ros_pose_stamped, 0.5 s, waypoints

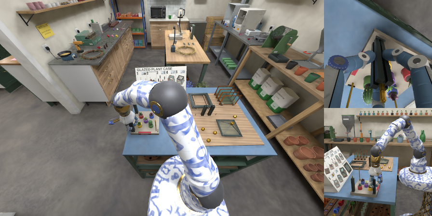R 399 352 993, 5 -1 -100, 100 -1 5, 16, tips 0 -13 146, 15 8 146, -15 10 146. Base. Head 0 49. Camera 18 151 1605, 66 0 -75, 0 -100 0
pose: {position: {x: 0.3994, y: 0.3524, z: 0.9933}, orientation: {x: 0.710, y: 0.704, z: 0.016, w: 0.023}}
gripper: {position: 0.0164}
thumb: {thumb_x: 0.0000, thumb_y: -0.0133, thumb_z: 0.1457}
index: {index_x: 0.0150, index_y: 0.0083, index_z: 0.1465}
middle: {middle_x: -0.0155, middle_y: 0.0096, middle_z: 0.1464}
base: {forward: 0.0000, left: 0.0000, turn_left: 0.000}
head: {pan: 0.000, tilt: 0.849}

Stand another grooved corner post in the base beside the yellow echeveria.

pose: {position: {x: 0.3994, y: 0.3521, z: 1.0142}, orientation: {x: 0.710, y: 0.704, z: 0.016, w: 0.023}}
gripper: {position: 0.0240}
thumb: {thumb_x: 0.0000, thumb_y: -0.0179, thumb_z: 0.1459}
index: {index_x: 0.0185, index_y: 0.0107, index_z: 0.1472}
middle: {middle_x: -0.0189, middle_y: 0.0120, middle_z: 0.1468}
base: {forward: -0.0001, left: -0.0001, turn_left: 0.000}
head: {pan: -0.002, tilt: 0.849}
